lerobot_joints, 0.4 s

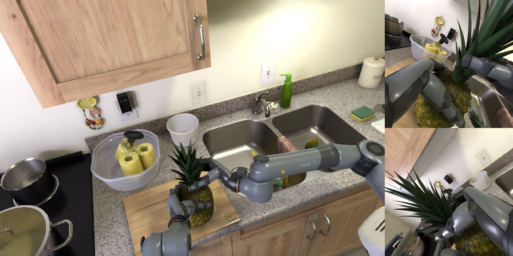R joints 94 32 -65 99 -154 46 -22, 538 264 1162, 16 98 -14, 99 -16 -1, 72, tips 18 -4 124, 28 98 126, 6 72 125, -16 80 121. L joints -10 64 24 122 -106 44 -105, 537 267 1065, 50 -76 -42, -84 -54 -1, 96, tips 16 24 117, 28 -99 125, 6 -105 125, -18 -107 121. Torso joints 573. Camera -50 366 1844, 76 -17 -63, -30 -95 -11
{"right_j1.pos": 93.7, "right_j2.pos": 32.3, "right_j3.pos": -65.1, "right_j4.pos": 99.2, "right_j5.pos": -153.7, "right_j6.pos": 45.6, "right_j7.pos": -21.8, "right_grip.pos": 75, "right_thumb_x.pos": 18.4, "right_thumb_y.pos": -3.6, "right_thumb_z.pos": 124.5, "right_index_x.pos": 28.2, "right_index_y.pos": 97.6, "right_index_z.pos": 126.1, "right_middle_x.pos": 5.6, "right_middle_y.pos": 72.5, "right_middle_z.pos": 124.9, "right_ring_x.pos": -15.6, "right_ring_y.pos": 80.1, "right_ring_z.pos": 121.0, "left_j1.pos": -10.0, "left_j2.pos": 64.3, "left_j3.pos": 24.5, "left_j4.pos": 121.6, "left_j5.pos": -106.2, "left_j6.pos": 43.5, "left_j7.pos": -105.4, "left_grip.pos": 100, "left_thumb_x.pos": 15.7, "left_thumb_y.pos": 24.3, "left_thumb_z.pos": 116.9, "left_index_x.pos": 28.4, "left_index_y.pos": -99.2, "left_index_z.pos": 124.6, "left_middle_x.pos": 5.6, "left_middle_y.pos": -105.2, "left_middle_z.pos": 125.2, "left_ring_x.pos": -18.0, "left_ring_y.pos": -106.6, "left_ring_z.pos": 121.2, "t1.pos": 573.5}

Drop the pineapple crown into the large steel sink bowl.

{"right_j1.pos": 100.4, "right_j2.pos": 37.4, "right_j3.pos": -76.4, "right_j4.pos": 90.5, "right_j5.pos": -136.5, "right_j6.pos": 14.9, "right_j7.pos": -32.4, "right_grip.pos": 59, "right_thumb_x.pos": 17.6, "right_thumb_y.pos": 14.0, "right_thumb_z.pos": 126.4, "right_index_x.pos": 27.3, "right_index_y.pos": 88.6, "right_index_z.pos": 126.8, "right_middle_x.pos": 5.6, "right_middle_y.pos": 64.9, "right_middle_z.pos": 122.6, "right_ring_x.pos": -15.9, "right_ring_y.pos": 79.8, "right_ring_z.pos": 121.0, "left_j1.pos": -9.7, "left_j2.pos": 64.2, "left_j3.pos": 23.6, "left_j4.pos": 121.4, "left_j5.pos": -106.4, "left_j6.pos": 43.2, "left_j7.pos": -105.4, "left_grip.pos": 99, "left_thumb_x.pos": 14.2, "left_thumb_y.pos": -3.0, "left_thumb_z.pos": 125.0, "left_index_x.pos": 29.4, "left_index_y.pos": -69.7, "left_index_z.pos": 126.4, "left_middle_x.pos": 4.6, "left_middle_y.pos": -81.9, "left_middle_z.pos": 125.5, "left_ring_x.pos": -20.0, "left_ring_y.pos": -97.6, "left_ring_z.pos": 123.3, "t1.pos": 573.8}
